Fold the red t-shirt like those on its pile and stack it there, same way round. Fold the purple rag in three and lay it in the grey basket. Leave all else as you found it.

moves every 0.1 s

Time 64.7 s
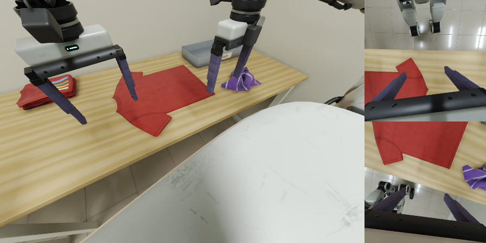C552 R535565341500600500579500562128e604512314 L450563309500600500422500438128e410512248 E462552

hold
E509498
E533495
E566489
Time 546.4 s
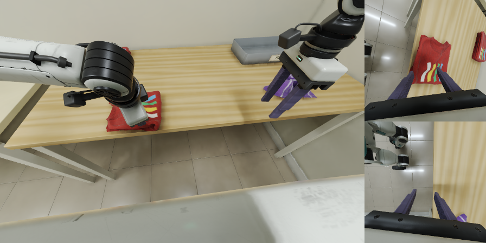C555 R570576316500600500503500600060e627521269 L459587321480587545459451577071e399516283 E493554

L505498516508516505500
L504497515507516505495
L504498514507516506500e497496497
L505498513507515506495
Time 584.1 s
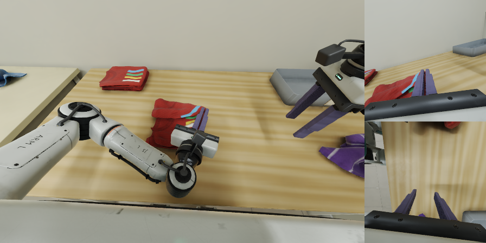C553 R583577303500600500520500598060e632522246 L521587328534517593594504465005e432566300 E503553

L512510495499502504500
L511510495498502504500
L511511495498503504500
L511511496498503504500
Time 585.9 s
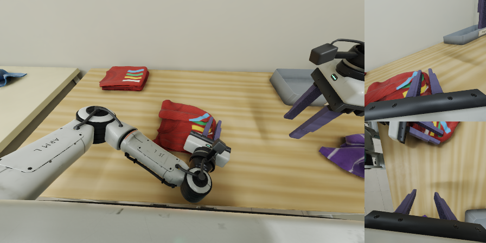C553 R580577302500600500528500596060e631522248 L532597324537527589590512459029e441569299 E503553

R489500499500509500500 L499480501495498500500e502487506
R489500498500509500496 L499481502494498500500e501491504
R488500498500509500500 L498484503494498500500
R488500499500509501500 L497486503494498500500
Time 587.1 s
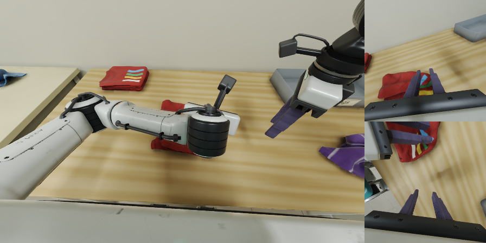C553 R565577300500600500564500577046e626516256 L525584327523562575595502469029e441561302 E503553

R489500498500508501500 L483497505488496502500
R488500499500508501497 L482498505488496502500e490492503
R489500499500508500500 L481498505489496502500e488486504
R489500498500509500500 L480498505489496502500e484482505
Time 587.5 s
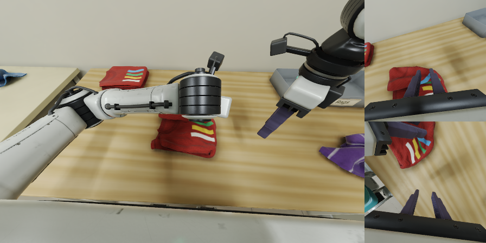C553 R560577299500600500573500568043e624515260 L517583329517575564597500475029e437557303 E503553

R489500498500509500500 L478498505488496501500e481480504
R489500499500508500496 L476498506488496501500e479479503
R488499499500508500500 L475498507488496502500e479480502
R488500498500509500500 L474498507488496502503e479482500
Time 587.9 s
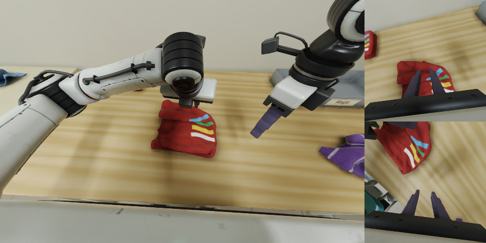C553 R555577299500600500582500558039e621512263 L506582332511586550598498481029e428548305 E503553

R489500498500509500500 L473499506488497502500e478478499
R489500498500508501497 L471500507489497502500e476477497
R489500498500508501500 L470499508489496502500e478483496
R489500498500509500500 L469499507488496502500e479488495
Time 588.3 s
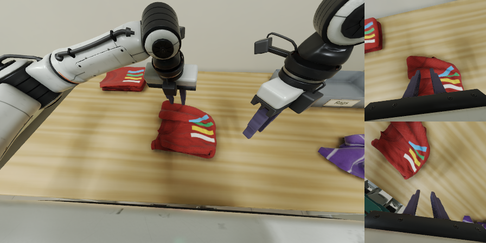C553 R550578298500600500588500547036e618511266 L494582335506594535599498486032e418541304 E503553

R489500499500509500500 L467500507488496502500e482492495
R488499499500508500496 L466499509488496502500e484490495
R488500498500508500500 L465500509488496502500e483492494
R489500498500508500500 L465500509489496502500e485492495
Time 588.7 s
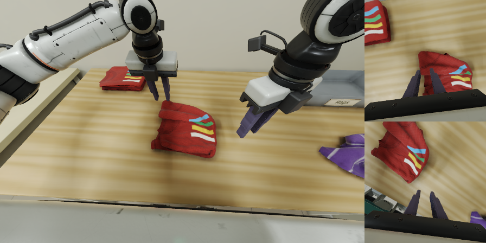C553 R545577297500600501594500534032e615508269 L479581339502599517600499493032e410536301 E503553

R493501498500506500500 L477500505493497501500e491494496
R498500500 L492500502e498497499
Le500499500
hold
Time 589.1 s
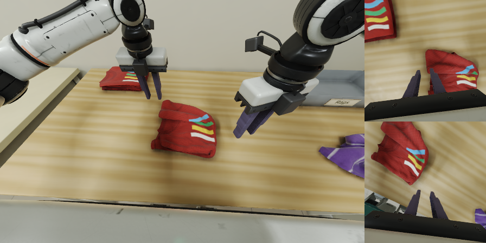C553 R543577297500600501596499529032e613507270 L473582340501599511600499495032e407535300 E503553

hold
hold
R486501501500502501500 L501502501499500500500
R473503502500504501500 L501503502
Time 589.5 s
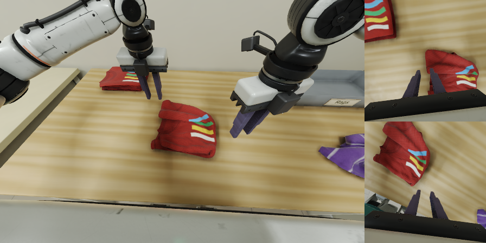C553 R539577297499600501596500527032e612507272 L473582340501600510600500495032e408535300 E503553

R468504502500504500500 L500504502499500500500
R469504502501504500500 L500504502499500500500
R470504502501505501500e474491515 L501504502498500499500
R470504503501505501500 L502504502
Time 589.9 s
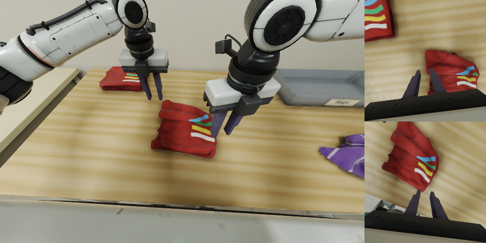C553 R526579298500600501598500521032e600504280 L473584341502600508600499495032e409535301 E503553

R471505503501504500500 L501504502
R472505503501504501503 L501504502499500500500
R472505503501504501500 L501504503
R473506502501504501500 L502504502499500499503
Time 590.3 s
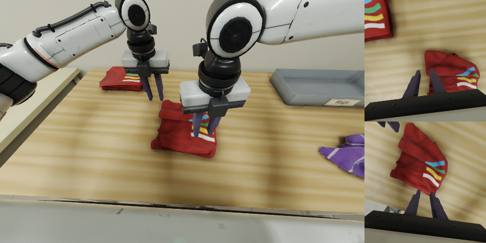C553 R513581300500600503599500514032e588502286 L474586342502600506600498495032e409536301 E503553

R474506502501504501500 L501504502498500499500
R474506503500504500500 L501503502
R475507504500504500500e474499507 L501503502
R475508503500504501500 L501504503499500499500
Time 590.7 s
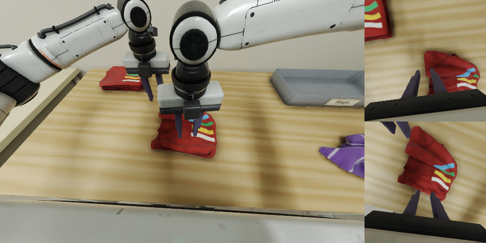C553 R502584301500600503600500508035e577502290 L474587343503600504600497495035e410537301 E503553

R475507503500504501500 L501504503
R476507503500503500500 L501504502499500499500
R477508503501503500500 L501504502498500500500
R477509504501504500500 L501503502
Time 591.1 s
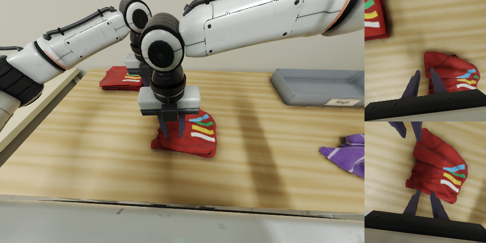C553 R491588302500600503600500502035e566504293 L475589344504600502600497495035e412538302 E503553

R478509504500504501500 L502503502499500499500
R478510504500504501500 L501504502499500499500
R478510504500504500500 L501504502
R480509503500503500500e479503500 L501504502499501500500
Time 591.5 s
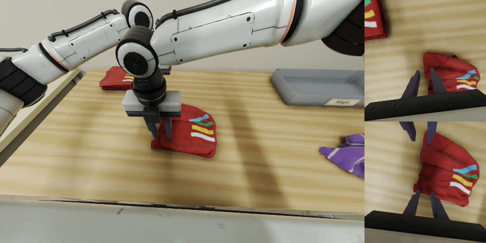C553 R481592304500600503600500496035e555507295 L475590345504600500600496495035e413539302 E503553

R488506502
hold
hold
hold
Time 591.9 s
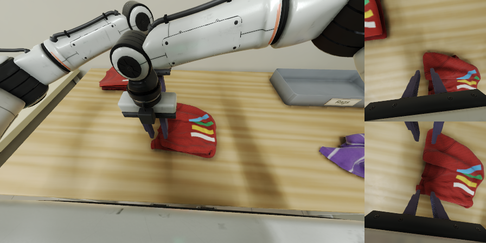C553 R479593305500600503600500496035e552508295 L475591345504600500600496495035e413539302 E503553

R501504500 L501508499500499499500
R503509499500501499500 L503516498
R503512499 L503519498
R502511499500500499500 L504517498
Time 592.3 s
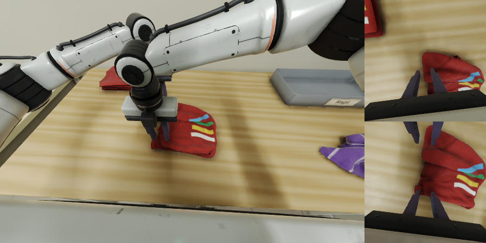C553 R480597304501600503600499495035e552509295 L477597345505600500600495495035e413542302 E503553

R502510499 L503516498
R502510499500500499500 L502515499500501499503
R501511500500500499500 L501514499
R500510500500500499500 L501513499500500499500
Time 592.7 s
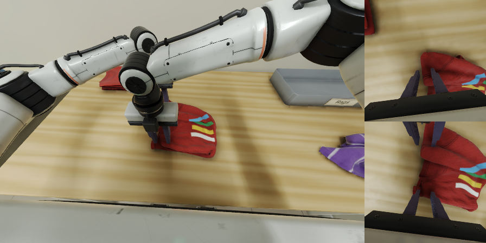C553 R481602304503600503600498495035e551511296 L477604344506600499600494495038e412545301 E503553

R500509500 L501511500
R500509500 L500510500
R500509500 L500509500e500500500
R500508499500500500493 L500508500500500500492
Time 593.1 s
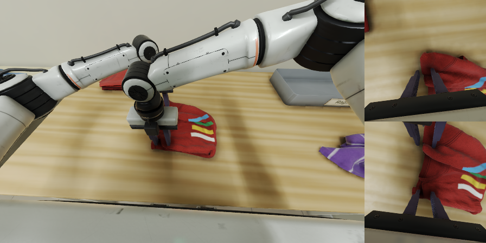C553 R481606304503600503600497495035e550514296 L478608344507600499600493495038e412547301 E503553

R499505500
R498502500500500500490 L500502500500500500484
R497500500500500500490
R497500500500500500490 L500501500500500500490
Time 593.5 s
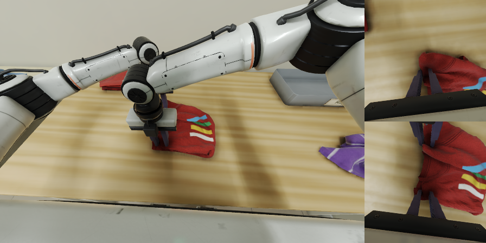C553 R480606304503600503600497495025e549514297 L478609344507600499600493495013e412547301 E503553

R497500500500500500490 L499501500500500500490
R497500500500500500490 L500500500500500500494
R497500500500500500490 L500500500500500500494
R497500501 L500500500500500500494
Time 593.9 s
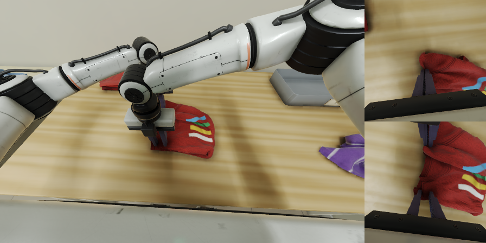C553 R479606304503600503600497495025e548515296 L478609344507600499600493495003e412548301 E503553

hold
R499500500500500500493
R500500500500500500493
R500500500500500500493
hold
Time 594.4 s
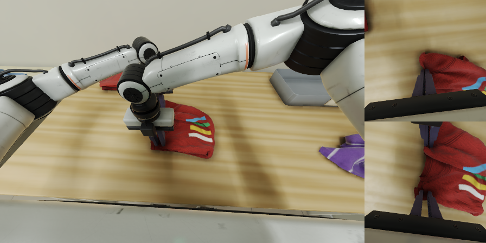C553 R479606304503600503600497495015e547515296 L478609344507600499600493495003e412548301 E503553

hold
R500500500500500500495
hold
hold
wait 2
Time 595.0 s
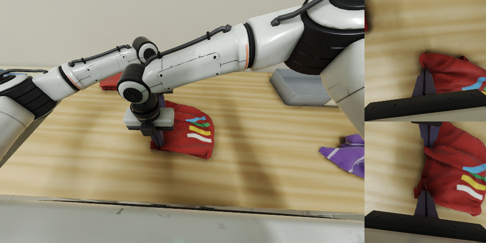C553 R479606304503600503600497495002e547515296 L478609344507600499600493495003e412548301 E503553

hold
hold
R503495499 L503494502500500501500
R506489498 L505488504
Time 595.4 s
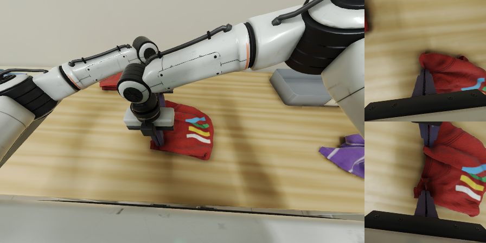C553 R479606304503600503600497495002e548514296 L478608344506600499600494495003e413547301 E503553

R508487498500500501500 L506485505
R507487498 L506485504500500501500
R507487497 L507485504
R508487497500500500500e509489497 L506486504
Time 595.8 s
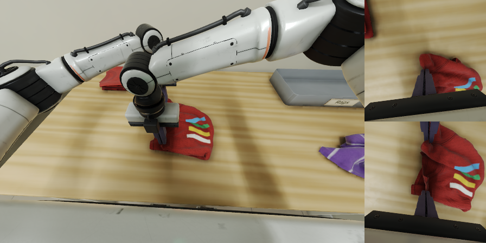C553 R482600303502600503600498495002e553511296 L481601346505600499600495495003e417544303 E503553

R508487498500500501500e510489497 L506486505500500501500
R507488497 L506486505
R507488498 L507486504
R507488498500500500500 L506486504
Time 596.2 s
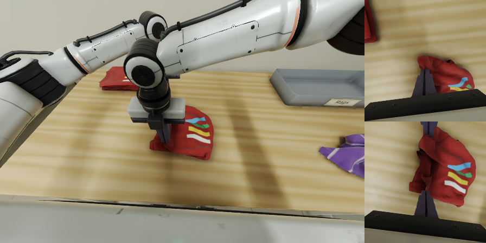C553 R485594302501600503600499495002e557507295 L483595348504600499600496495003e421540305 E503553

R507487498500500501500 L506486504500500501500
R507488498 L506487505
R505493498 L504492503
R501498499
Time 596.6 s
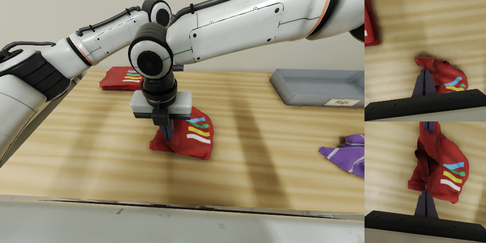C553 R488590301500600503600500495002e561505294 L486590350503600499600497495003e425537306 E503553

hold
hold
L500500500
hold
hold
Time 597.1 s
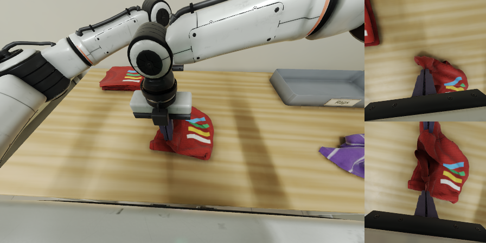C553 R488589301500600503600500495002e561505294 L486590350503600499600497495003e425537306 E503553

R507497498500499500500 L505496501501499500500
R514493495500497500500 L510492501502497500500
R516491495500497500500 L513491501502497500500
R515491495500497500500 L513492502502497500500
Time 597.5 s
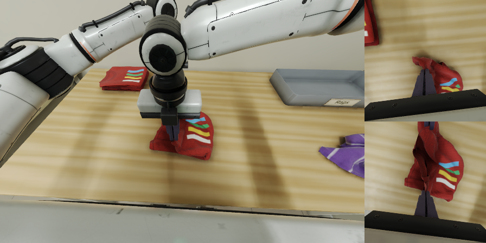C553 R494587299500600503600500499002e566503293 L490587350503600502600497498003e428536306 E503553

R515491495500497500500 L512492502502497500500
R515491494500497500500 L512491502502497500500
R515492494500497500500e515494494 L512491502502497500500
R516492495499497499500e515493493 L512492501502497499500
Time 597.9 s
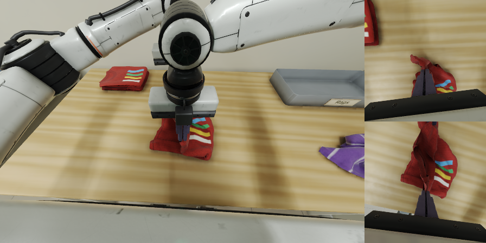C553 R500583297499600504600501503002e574501290 L495583351503600505600497503003e432533306 E503553

R516492495499497499500 L512492501502497499500
R515492495500497500500 L512492502501497500500
R515491495500497500500 L512491502501497500500
R516491494500497500500 L513491501502498500500
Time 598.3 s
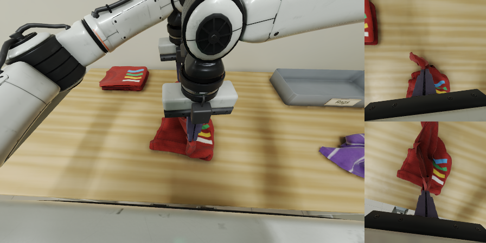C553 R507579294499600503600501508002e581499288 L501579352503600507600496507003e437531307 E503553

R515492494500497499500 L512492501502498500500
R515492495500497499500 L512492502502497500500
R515492495499497500500 L512491502502497499500
R514492495499498500500 L511492502502497499500
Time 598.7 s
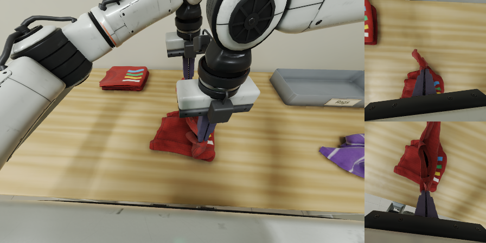C553 R514575292499600503599501512002e588499284 L506575352504599510599495511003e442529306 E503553

R509495497 L507495501
hold
R500500500
hold
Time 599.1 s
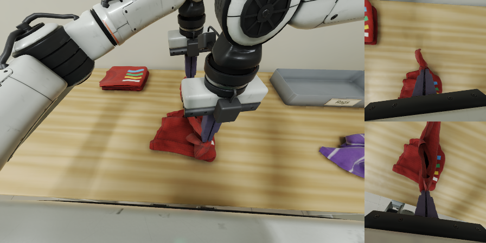C553 R515574291500600503599500512002e590498283 L507575353504599511599495512003e444528306 E503553

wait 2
B500500497
B500500487
B500500471
R501500500 L502500500 B500500456
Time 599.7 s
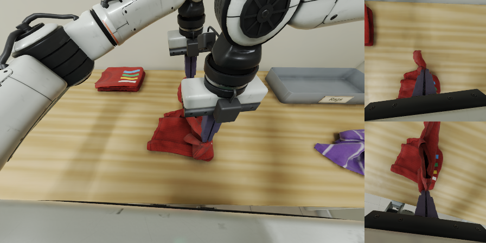C553 R515574291500600503599500512002e590498283 L507575353504599511599495512003e444528306 E503553

B500500444
R501500500 B500500436
B500500432
L501500500 B500500432
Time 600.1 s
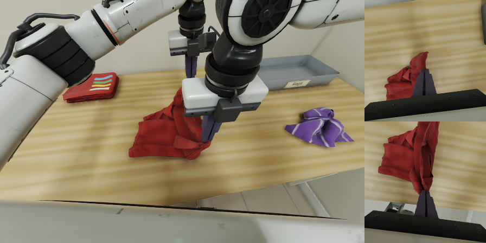C553 R516574291499600503599500512002e590498283 L507575353504599511599495512003e444528306 E503553

B500500436
B500500443
L499500500 B500500455
B500500469
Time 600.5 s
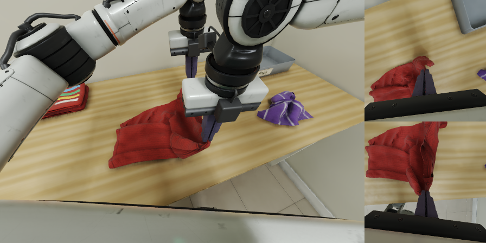C553 R515574291499600503599500513002e590499283 L508575353503599511599495512003e444528306 E503553

L498500500 B500500485
R499500500 L498500500
hold
hold
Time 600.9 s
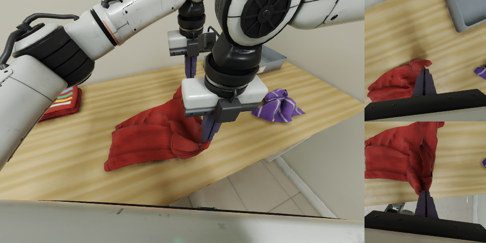C553 R515574291500600503599500513002e590498283 L507575353504599511599495512003e444528306 E503553

hold
hold
hold
hold
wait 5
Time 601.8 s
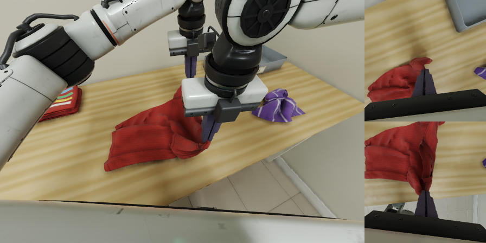C553 R515574291500600503599500513002e590498283 L507575353504599511599495512003e444528306 E503553

hold
hold
hold
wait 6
R503500511500499500500 L497500510502499499500
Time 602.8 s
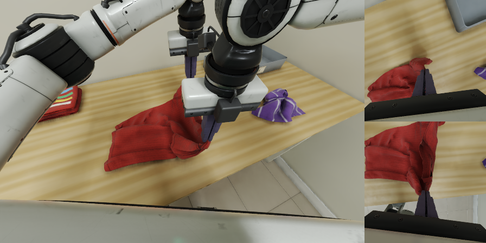C553 R515574291500600503599500513002e590498283 L507575353504599511599495512003e444528306 E503553

R505500522500498500500 L494500521504497497500
R507501525500498500500 L494500524505496497500
R507501524501497500500 L496500522506497497500
R508500521501497500500 L497499519506497497500
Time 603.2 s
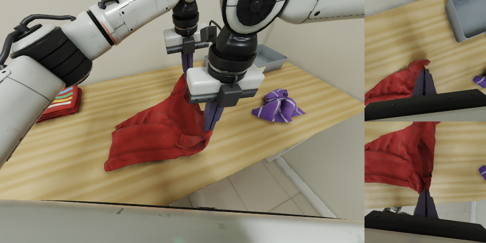C553 R518575301499600503599500516002e592502284 L505575362507598518598490516003e442528306 E503553

R508499518501497500500 L498499517506497496500
R510500515 L501500513506497496500
R511501511501498500500 L503500509505497497500
R512502507500498500500 L505501505503497498500
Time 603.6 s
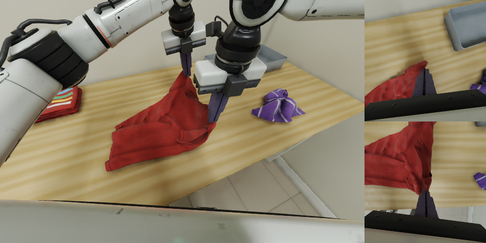C553 R522575308499600503598500520002e595504284 L505575368511596526597483520003e439530307 E503553

R513504505500498500500 L507503503502498499500
R514507503500498500500e512503494 L508507501501498499500
R514510501 L510510500
R514512501500499501500 L512513499501499499500
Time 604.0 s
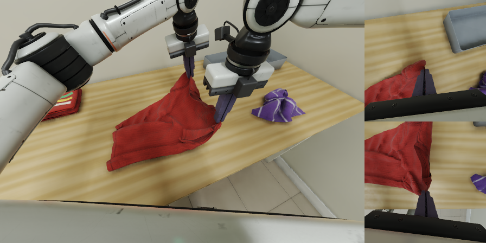C553 R528578310498600503597501523002e600506282 L509577368512595528596481522003e441531307 E503553

R514514500500498501500 L512515499501498499500
R514516499 L513516499501498499500
R514517499499499501500 L514516498
R514517500499498501500 L513517498501499499500
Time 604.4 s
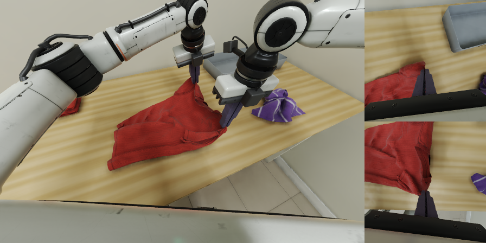C553 R535584309497600503597502525002e606511279 L514584368513595530595480524003e445535306 E503553

R514517499 L513517499501498498500
R514516500500499500500 L513516500
R513514500500499501500 L512514501500498499500
R513513501500498501500 L512514500
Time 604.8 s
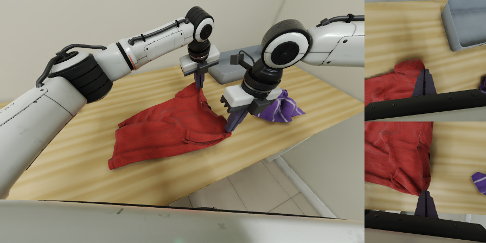C553 R540591309496600502596503527002e611516276 L519590368514594531594478526003e449539306 E503553

R513513501 L511514501501499499500
R512513502 L511513501
R511512502500500501500e508504493 L510513501
R512512502 L511513501
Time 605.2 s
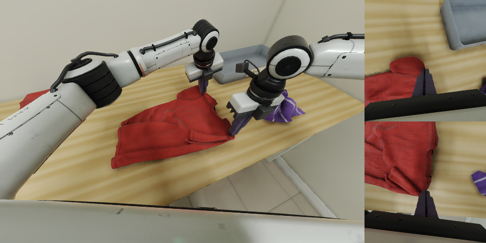C553 R546597310495600502596505528002e615519273 L525597368514594531593477528003e453541305 E503553

R512512502500499501500 L511512502500500499500
R511513501 L511512502
R511512502500500501500 L511513502
R511512502500500501500 L512513502501499500500
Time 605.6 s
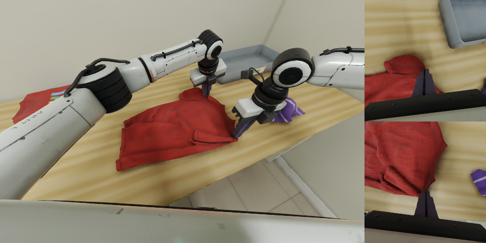C553 R551603311493600502596506529002e619522270 L530603369515594531593476528003e459544303 E503553

R510511502 L510511502
R506507501 L506507501
L502502501500500499500
R500500500
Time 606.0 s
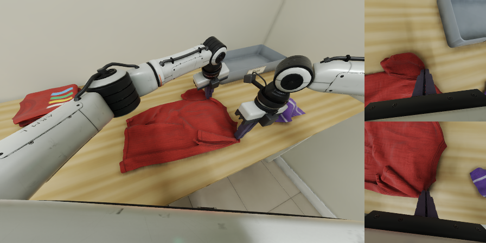C553 R554606311493600502596507529002e620524269 L533606369515594532593476528003e463545302 E503553

hold
hold
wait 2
L500501500
hold
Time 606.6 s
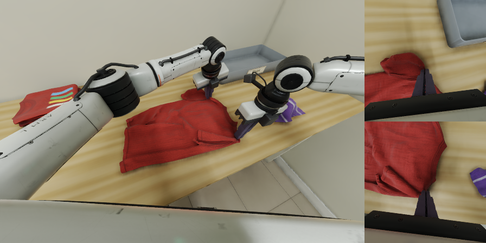C553 R554606311493600502596506529002e620524269 L533606369515594532593475528003e463545302 E503553

hold
hold
R500500500499500501520 L500500500500500500519
hold
R500500500500500500500
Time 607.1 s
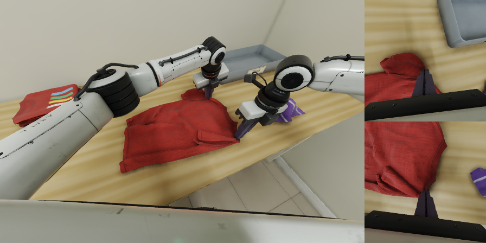C553 R554606311492600501596508529002e620524269 L533606369515594532593475528005e463545302 E503553

hold
hold
hold
R502500501 L502500501
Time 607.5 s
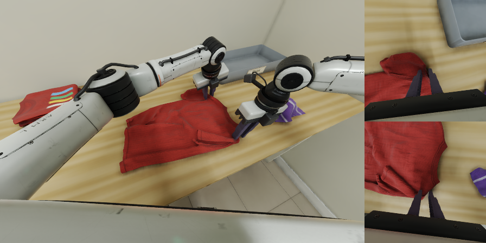C553 R554606311492600501595507529022e620524269 L533606369515594532593475528022e463545302 E503553

R507501502 L506500503
R510502503 L508500503
R509502503 L508500501
R506500502 L505500500500500500500
